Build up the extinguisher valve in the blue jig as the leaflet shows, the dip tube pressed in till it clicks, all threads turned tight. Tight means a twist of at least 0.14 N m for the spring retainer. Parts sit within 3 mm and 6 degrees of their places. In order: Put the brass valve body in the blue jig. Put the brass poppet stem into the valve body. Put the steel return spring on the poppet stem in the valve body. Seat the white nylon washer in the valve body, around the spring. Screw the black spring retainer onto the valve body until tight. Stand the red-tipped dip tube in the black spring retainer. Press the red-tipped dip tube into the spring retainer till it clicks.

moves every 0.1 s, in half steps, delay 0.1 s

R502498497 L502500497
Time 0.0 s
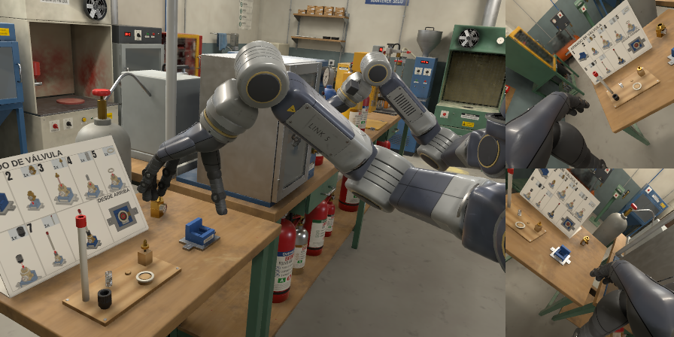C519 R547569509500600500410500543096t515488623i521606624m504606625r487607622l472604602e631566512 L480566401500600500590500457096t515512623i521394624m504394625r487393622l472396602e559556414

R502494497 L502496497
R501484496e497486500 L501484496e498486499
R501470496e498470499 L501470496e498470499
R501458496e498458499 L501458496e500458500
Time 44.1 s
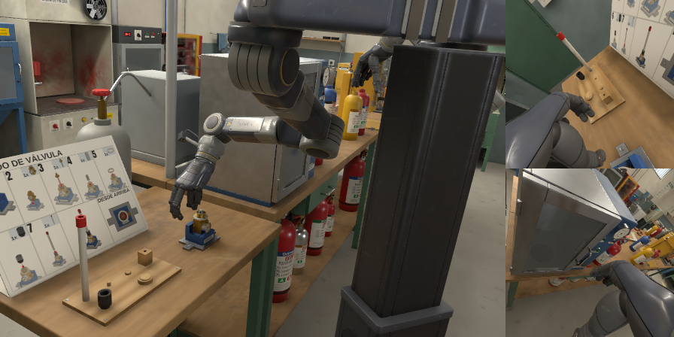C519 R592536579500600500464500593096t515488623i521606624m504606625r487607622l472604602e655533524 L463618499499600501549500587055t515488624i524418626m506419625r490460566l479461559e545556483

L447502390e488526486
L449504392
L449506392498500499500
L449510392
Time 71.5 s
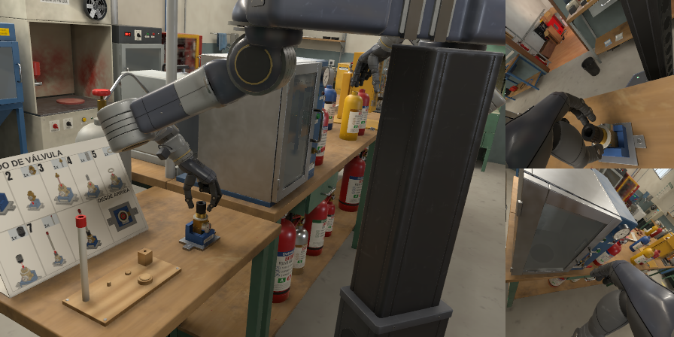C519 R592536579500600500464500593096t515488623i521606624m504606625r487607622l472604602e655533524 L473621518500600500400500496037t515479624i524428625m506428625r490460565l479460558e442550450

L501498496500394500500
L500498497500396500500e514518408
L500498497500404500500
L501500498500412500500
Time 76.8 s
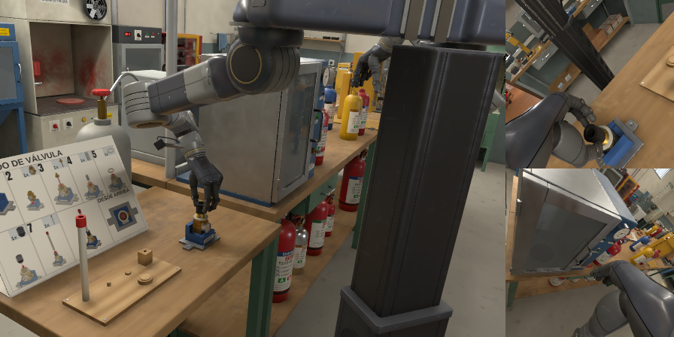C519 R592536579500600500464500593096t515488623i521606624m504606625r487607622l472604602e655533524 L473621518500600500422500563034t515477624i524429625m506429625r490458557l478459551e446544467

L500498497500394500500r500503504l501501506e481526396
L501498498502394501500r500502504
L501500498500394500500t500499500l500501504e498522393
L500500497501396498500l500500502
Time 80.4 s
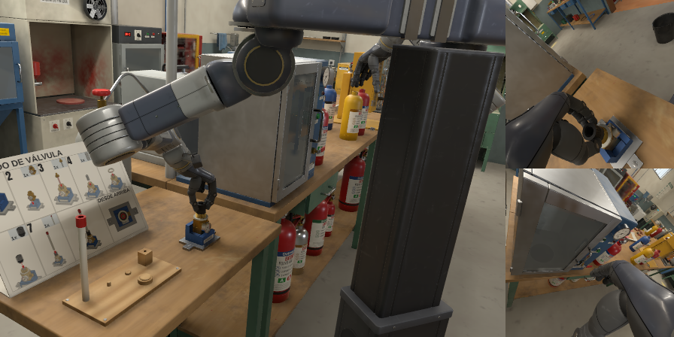C519 R592536579500600500464500593096t515488623i521606624m504606625r487607622l472604602e655533524 L473621518499600500422499438020t516471624i523436625m506436625r491460559l479460554e440550431

L501498498500602500500e500478607
L502498497500602500500t499481494r499499498l500499498
L502498497500602500500
L502498497500588500500e520476593
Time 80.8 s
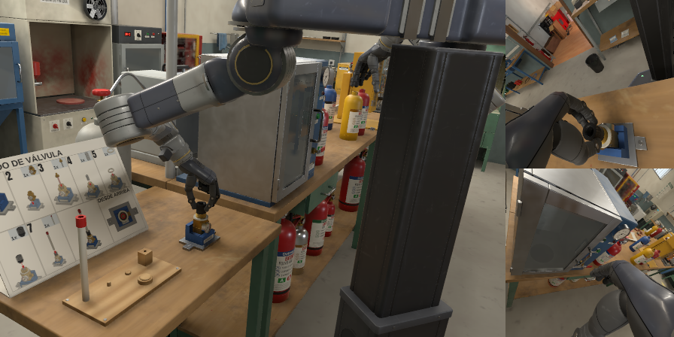C519 R592536579500600500464500593096t515488623i521606624m504606625r487607622l472604602e655533524 L473621518500600500400500510019t516471624i524437625m506436625r490459557l479459552e441547452

L502498497500564500500
L501498496500550500500
L501498496500546500500
L500498497500546500500
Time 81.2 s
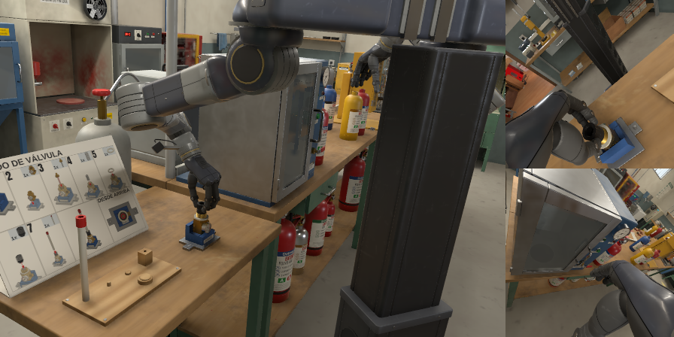C519 R592536579500600500464500593096t515488623i521606624m504606625r487607622l472604602e655533524 L473621518500600500420500560019t515471624i524437625m506436625r490458556l478458551e445543467

L501498496500546500500e516484539
L501498496499544502500
L501498496499544502500
L501498496500546500500
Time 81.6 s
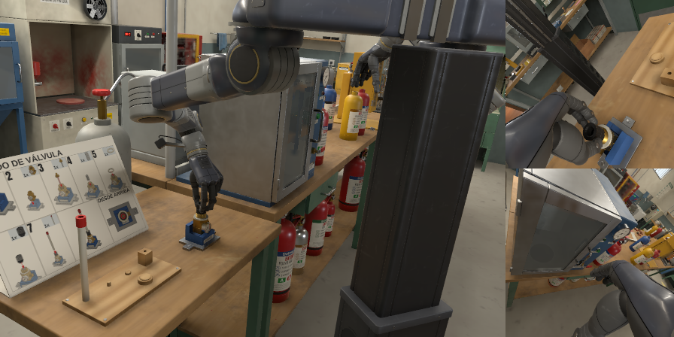C519 R592536579500600500464500593096t515488623i521606624m504606625r487607622l472604602e655533524 L473621519500600500445500583019t518471624i524436625m506437625r490458556l478458551e448541475

L501498496500546500500t495480494r500498500
L501498496500534500500
L500498497500516500500t492480493m500508497r500499500
hold
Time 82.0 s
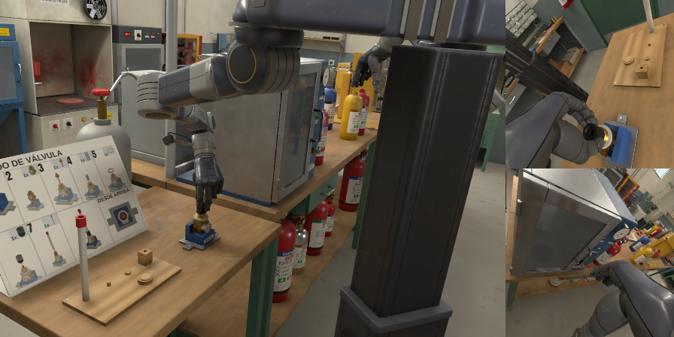C519 R592536579500600500464500593096t515488623i521606624m504606625r487607622l472604602e655533524 L473621518500600500472500596019t520471624i524437625m506438625r490457556l478458551e451540479

hold
L501498496500504500500t491481493i498508497m501509496
L502498497500516500500e506490512
L502498497500528500500
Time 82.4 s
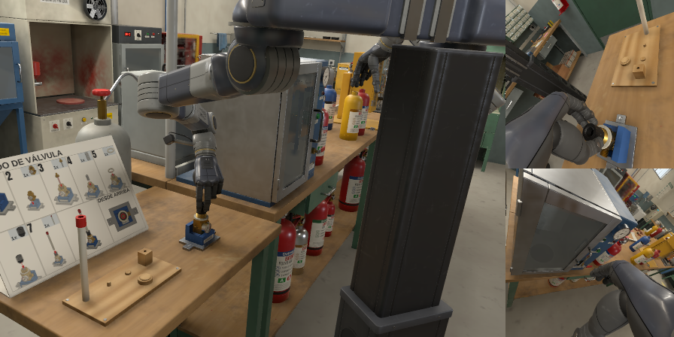C519 R592536579500600500464500593096t515488623i521606624m504606625r487607622l472604602e655533524 L473621518500600500476500597019t519471624i523438625m506437625r490457556l478458551e451539479

L502498497500522500500t490481493
hold
Lt489481493
hold
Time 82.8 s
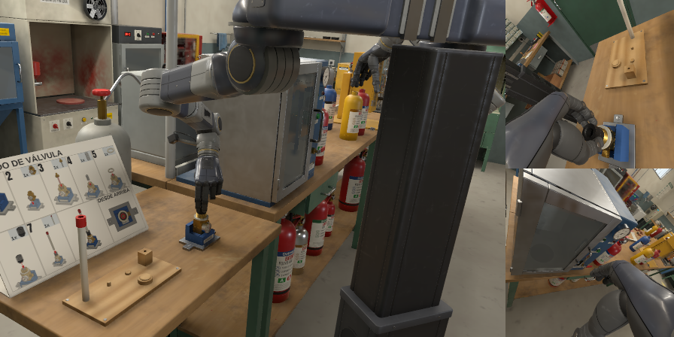C519 R592536579500600500464500593096t515488623i521606624m504606625r487607622l472604602e655533524 L473621518500600500488500599019t519471624i523438625m506437625r490457556l478458551e452538481

L502498497500502500500
L502498497500514500500
L502498497500524500500
L502498497501520498500
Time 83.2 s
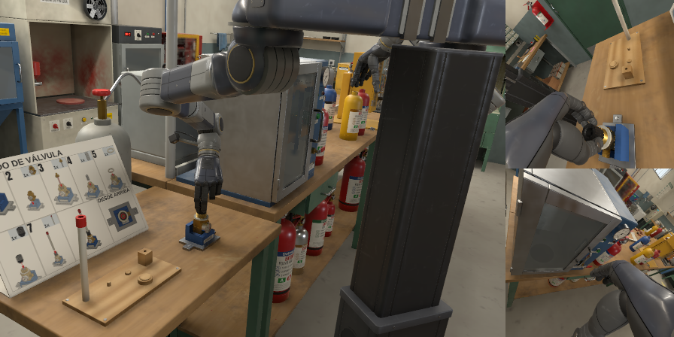C519 R592536579500600500464500593096t515488623i521606624m504606625r487607622l472604602e655533524 L473621518500600500494500600019t519471624i523438625m506437625r490457556l478458551e452538482

hold
Lt489481493i500507498
hold
L501498498502504501500
L502498497502514501500
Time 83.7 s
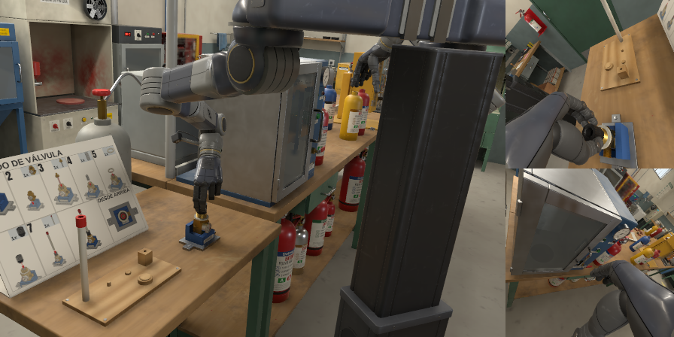C519 R592536579500600500464500593096t515488623i521606624m504606625r487607622l472604602e655533524 L473621518500600500500500600019t519471624i524438625m506437625r490457556l478458551e453537482

L502498497500524500500
L501498498500520500500
hold
hold
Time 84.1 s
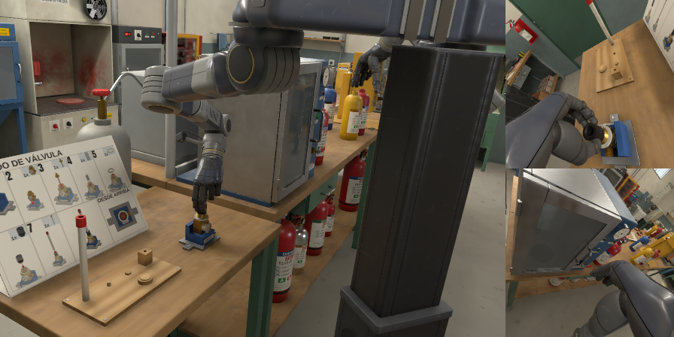C519 R592536579500600500464500593096t515488623i521606624m504606625r487607622l472604602e655533524 L474621518500600500511500599019t515471624i524437625m506437625r490457556l478458551e453537483

hold
hold
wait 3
L498498496500500500500t496490497i499504499m500505498
L498498496500498500500t501500500i500501500m500501500
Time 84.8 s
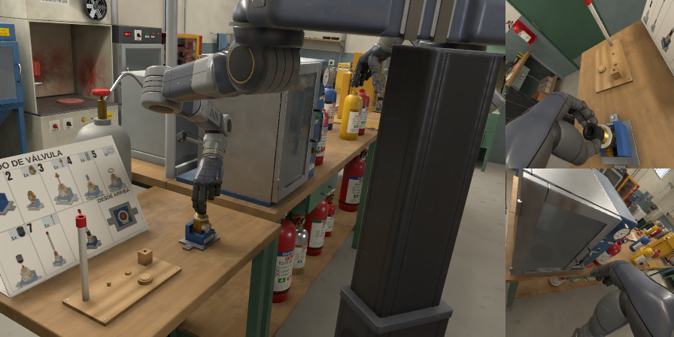C519 R592536579500600500464500593096t515488623i521606624m504606625r487607622l472604602e655533524 L473621519500600500511500599020t515471624i524437625m506437625r490457556l478458551e453537483

L498498496500490500500t500501500i500498500m500498500
L500498497500478500500t500502500i500497500m500497500e500500500
L500498497500448500500t499503500i500496500m500496500
L497498498500416500500t499506500i500494500m500492500r500501502l500501501
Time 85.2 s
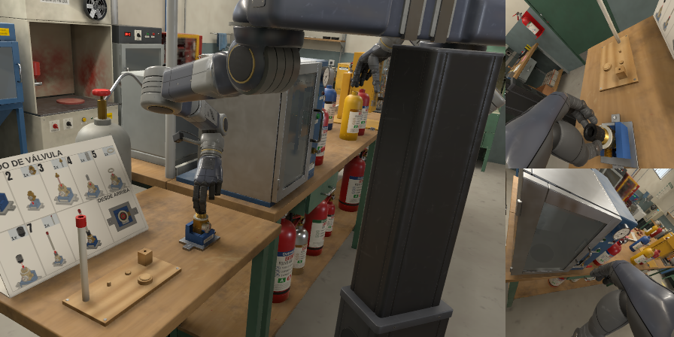C519 R592536579500600500464500593096t515488623i521606624m504606625r487607622l472604602e655533524 L473621519500600500497500600025t515474624i524434625m506434625r490457556l478458551e453537482

L496500495500400500500i500495500r500500504l501503503e475522454
L496500495501404498500t500502500i499496500m500496500r500501504l501502505
L498498496501440498500r500503504l500501503
L500498497500480500500r500502504l500500502
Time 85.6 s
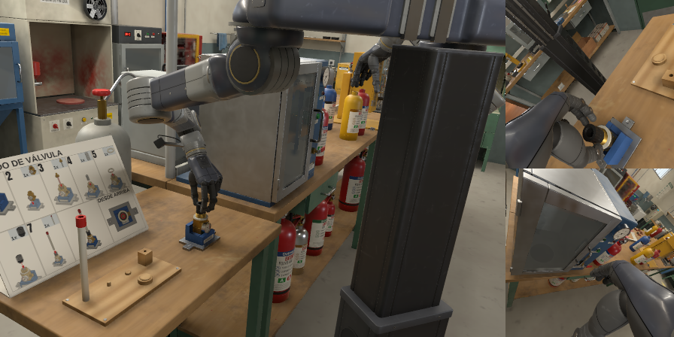C519 R592536579500600500464500593096t515488623i521606624m504606625r487607622l472604602e655533524 L472621518500600500434500575036t515479624i524428625m506427626r490458560l479461555e447541473

Lr500501505l500500502
hold
Ll500500502
Lr500500501
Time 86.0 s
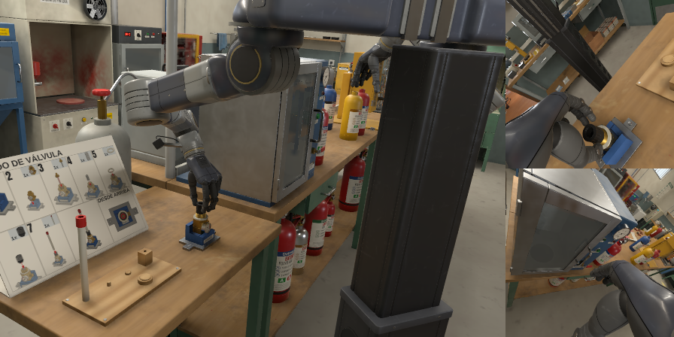C519 R592536579500600500464500593096t515488623i521606624m504606625r487607622l472604602e655533524 L473620518500600500432500573036t515479624i524428625m506427626r490460565l478461557e447542471

Lt500495500i500504500m500506500l501500502
L501500498
L503500500i500504500m500506500
Lt500496500i500504500m500506500l500500501
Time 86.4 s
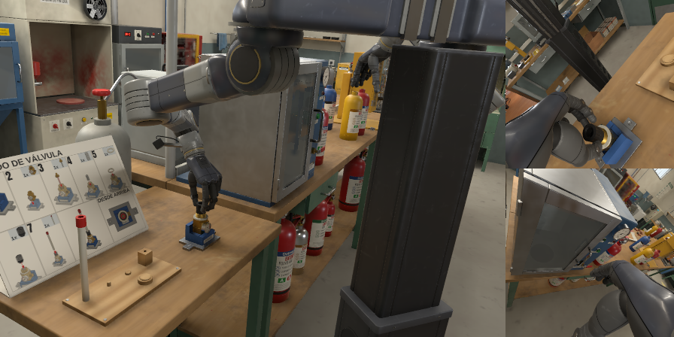C519 R592536579500600500464500593096t515488623i521606624m504606625r487607622l472604602e655533524 L473621518500600500432500573028t515475624i524431625m506433626r490460566l479461559e447542471

L503498500t500496500i500504500m500506500
Lt500501500i500504500m500501499
L500498497500508500500i500505500m500500499
L500500497500522500500i500502500
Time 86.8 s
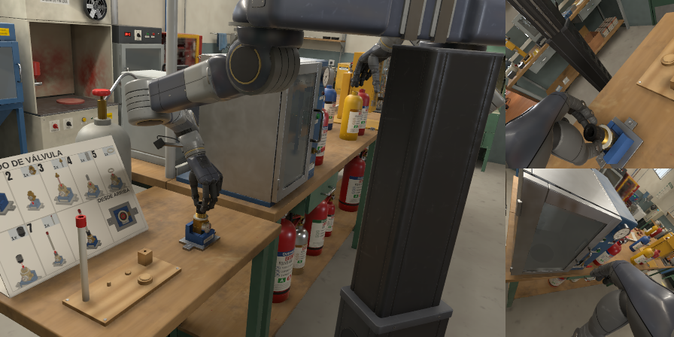C519 R592536579500600500464500593096t515488623i521606624m504606625r487607622l472604602e655533524 L473620519500600500432500574024t515475625i524435625m506435626r490460566l479461560e447542472

L500500497500532500500t501490498i499503499m500506498r500500499l500500499e512488527
L500498497500534500500t501484496i499506498m500509497r500500497l501500497
L500498497500534500500m500507498
L500498497500534500500t500485496i499507497m500508497r500500497l501499497
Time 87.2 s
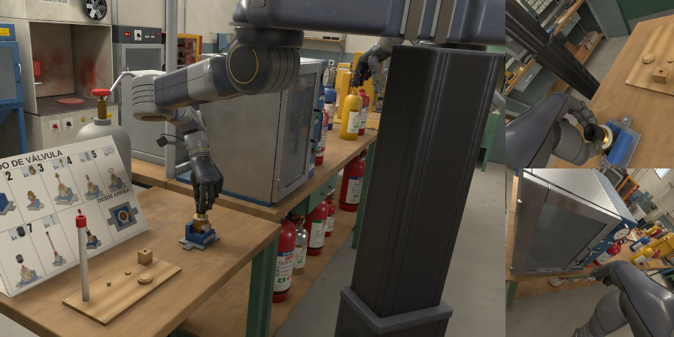C519 R592536579500600500464500593096t515488623i521606624m504606625r487607622l472604602e655533524 L473621519500600500451500587021t516472624i523436625m506437625r490460564l479461558e449540476

L501498496500534500500t499485496r500500497l501500498
L499498494502534501500t498483495i499508497m500509497r500500497l500500498
L498498496502526501500t496480494i499510498r500500497l500500498
L498498496500512500500t495479493i499510497m500508496r500500497l500500498
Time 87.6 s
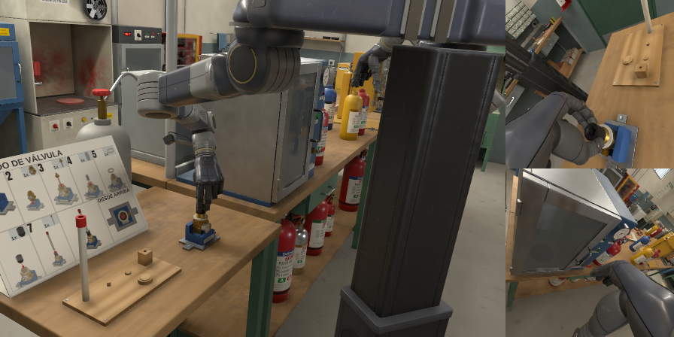C519 R592536579500600500464500593096t515488623i521606624m504606625r487607622l472604602e655533524 L474621519500600501474499597020t520472624i523436625m506439625r490460561l479461555e451539479

Lt493480493l500499498
Lt492480493r500499498l500499498
hold
Lt495490497i499505498m500504498
L496500495t501500500i500501500m500501500r500501501l500501501
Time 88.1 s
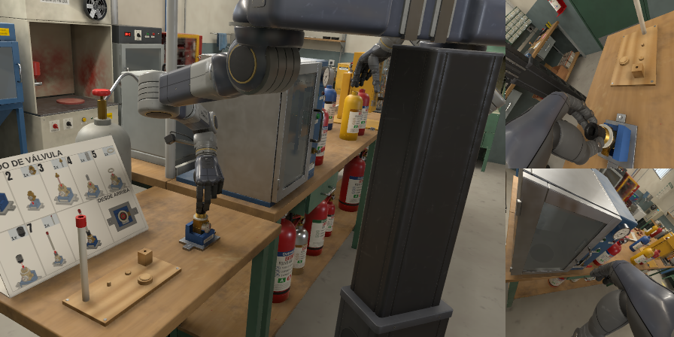C519 R592536579500600500464500593096t515488623i521606624m504606625r487607622l472604602e655533524 L473621519500600500477500597020t521472624i523435625m506439625r491459557l479459552e451539479

Lt500502500i500499500m500498500
Lt500503500i500497500m500497500
Lt499503500i500496500m500496500
L500496497t498505500i500494500m500491500r500500502l500500502
L501490498t496504500r500500503e501488506
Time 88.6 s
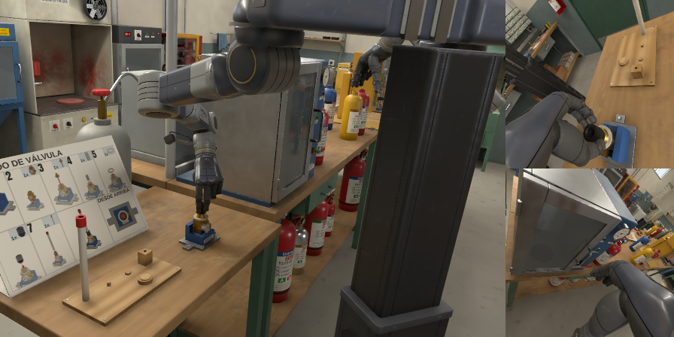C519 R592536579500600500464500593096t515488623i521606624m504606625r487607622l472604602e655533524 L473621518500600500477500597027t521476624i524432625m506435625r491460559l478460553e451539479

L501482498t496502500i500497500
L499462494t496501500r500500502l500500502
L495434486500496500500r500500502
L481418468500486500500
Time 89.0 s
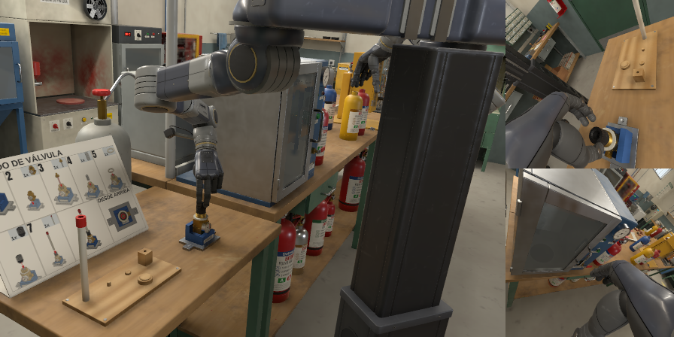C519 R592536579500600500464500593096t515488623i521606624m504606625r487607622l472604602e655533524 L473614518500600500477500597036t516479624i524428625m506428625r491461562l478460556e450536479

L463418442500472500500r500500502l501500502e446460429
L449428422500462500500r499499503l501501503e441456406
L440444407500456500500r500500502e446446392
L436458402498454499500r500500502e459460382
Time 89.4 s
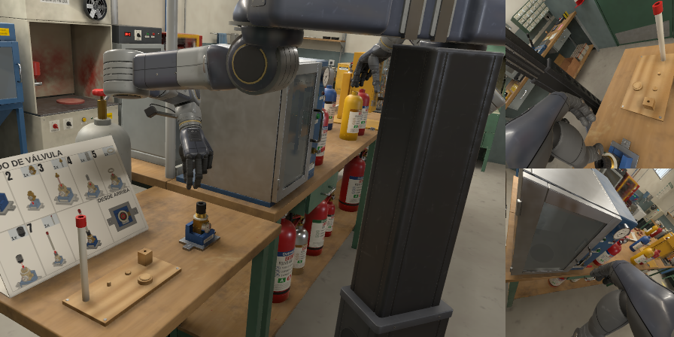C519 R592536579500600500464500593096t515488623i521606624m504606625r487607622l472604602e655533524 L464597505499600501456499590036t515479624i524428625m506428625r490460565l479461559e438527464

L437466400500452497500r500500501l500500501e473474370
L437474400500450497500e487482368
L436478399498450499500e500484377
L434482398499450502500e512488381
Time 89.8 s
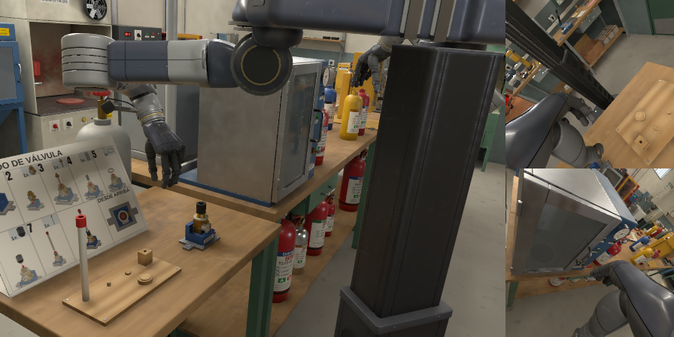C519 R592536579500600500464500593096t515488623i521606624m504606625r487607622l472604602e655533524 L449591484500600501426500567036t515479624i524428625m506428625r490460566l479461560e431520435

L435486396499450502500e521490388
L435490396500450500500e528490399
L434494398500450500500e534488408
L436498399500452500500e534490425
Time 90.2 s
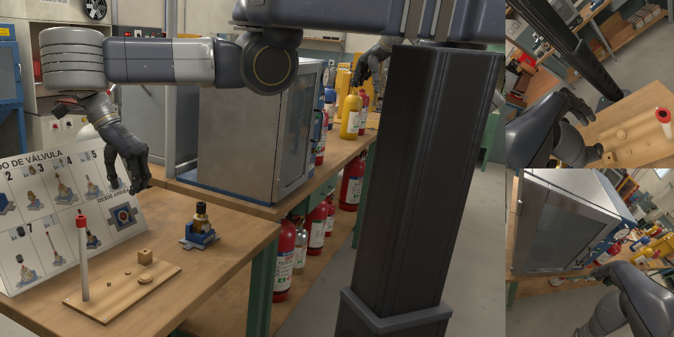C519 R592536579500600500464500593096t515488623i521606624m504606625r487607622l472604602e655533524 L434588462500600501406500534036t515479624i524428625m506428625r490460566l479461560e435517409

L439502402498454499500e529480442
L448506419498460499500e523482460
L465510446499472502500e514496478
L482508471499486502500e507502490
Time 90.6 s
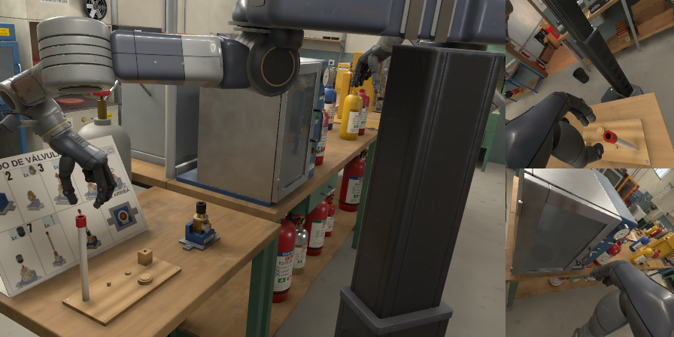C519 R592536579500600500464500593096t515488623i521606624m504606625r487607622l472604602e655533524 L421589443501600500400500502036t516479624i524428625m506428625r490460566l479461560e442514395

hold
L502500497
hold
hold
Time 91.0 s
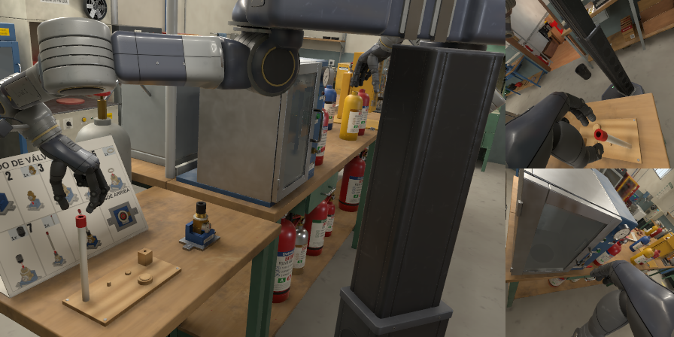C519 R592536579500600500464500593096t515488623i521606624m504606625r487607622l472604602e655533524 L420590440500600500400500498036t515479624i524428625m506428625r490460566l479461560e443514394

L501498498
Lt500499500
L504504501t500492499i500503500m500503500r500499499l500500499
L506512502502498501500t500499500i500499500m501500500r500499500l500499500
L506524499t500490498i500505499m500505499r500500499l500500499
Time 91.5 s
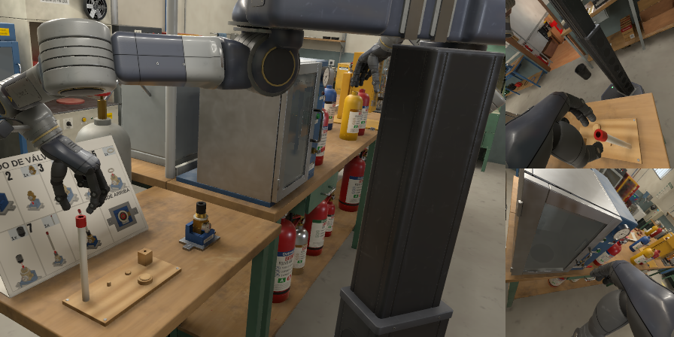C519 R592536579500600500464500593096t515488623i521606624m504606625r487607622l472604602e655533524 L420591441500600500400500498031t516475624i524429625m506429625r490460566l479461559e443515394

L504530498500500500500t499503500i500499500m500499500r500500501l501500500
L501528498
L501522498l500500501
hold
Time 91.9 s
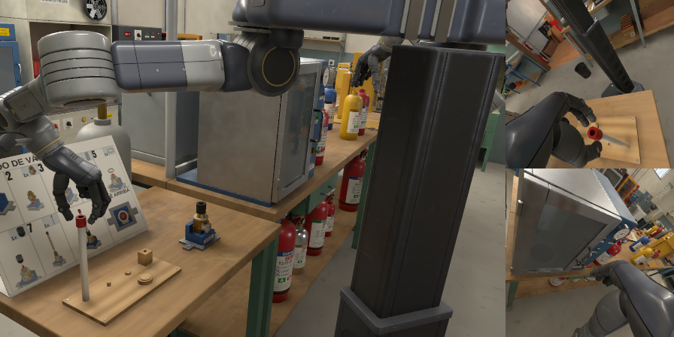C519 R592536579500600500464500593096t515488623i521606624m504606625r487607622l472604602e655533524 L420597441500600500400500498033t515476624i524429625m506429625r490460566l479461559e443518394

L503502500
hold
hold
hold
hold
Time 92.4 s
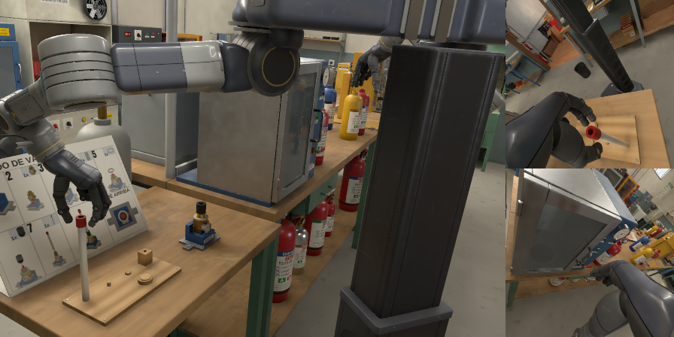C519 R592536579500600500464500593096t515488623i521606624m504606625r487607622l472604602e655533524 L420598441500600500400500498034t515478624i524429625m506428625r490460567l479461560e442519394

hold
L504500498
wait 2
L503498500
hold
Lt500493500i500507500m500508500
Lt500489500i500511500m500511500
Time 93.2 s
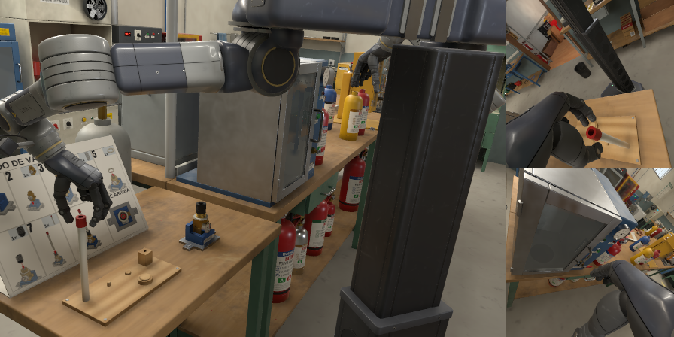C519 R592536579500600500464500593096t515488623i521606624m504606625r487607622l472604602e655533524 L421598441500600500400500498034t515477624i524429625m506428625r490460567l479461560e443519394

L502498497t500489500i500511500m500511500
Lt501500500i500501500m501500500r500500499
Lt501497499i500501499m500501499r500500498l500500498
Lt501493498i499503499m500503499r500500497l501500497
